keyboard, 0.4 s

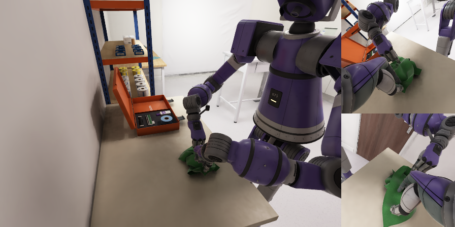R 130 561 632, 0 100 0, 16 0 -99, 27, tips 15 18 124, 15 76 125, 7 43 74, -10 40 66. L 131 534 486, 0 100 -1, 18 -1 -98, 0, tips 15 -37 124, 16 -52 126, 6 -45 63, -10 -43 56. Base. Camera 599, 0 50 86, 100 1 0

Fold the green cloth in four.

R> a2 r6 w5
